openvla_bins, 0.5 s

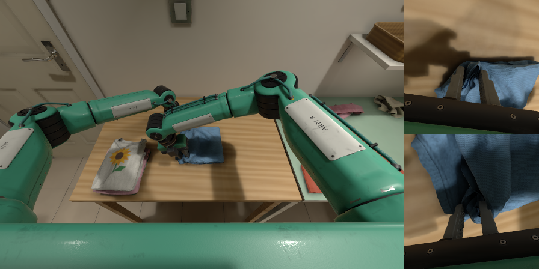R -80 91 714, 33 56 76, 94 -20 -26, 24. L -80 -29 802, 33 58 74, 94 -20 -26, 24. Base. Head 0 53. Camera 659, 0 -60 -80

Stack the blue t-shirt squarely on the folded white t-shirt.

108 123 122 128 102 147 103 108 123 121 128 102 148 103 128 128 128 128 128
